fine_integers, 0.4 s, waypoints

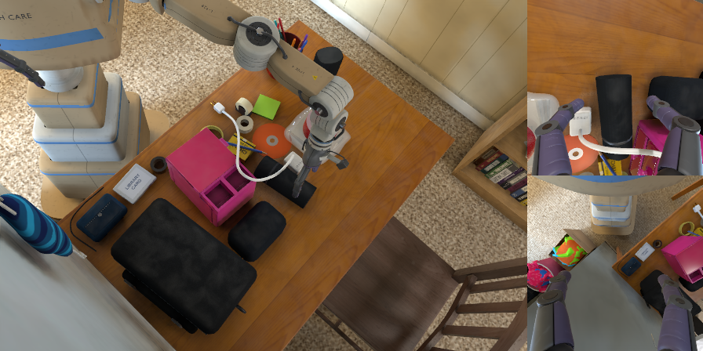R 283 37 434, 0 0 -100, 0 100 0, 126, tips 0 -74 146, 0 74 147. L 357 690 91, 29 -8 -95, 76 -59 28, 94, tips 0 55 146, 0 -55 146. Camera 795 447 1189, -38 11 -92, 5 99 10
28277,3714,43405,6,-31399,42,12610,0,-7437,14613,0,7362,14674,35691,69028,9131,26162,13023,3363,9390,0,5547,14614,0,-5503,14649

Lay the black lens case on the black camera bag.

28194,3692,43440,-1,-31409,16,12610,0,-7436,14613,0,7360,14675,35796,69177,8030,26050,13168,2954,9391,0,5558,14612,0,-5480,14623
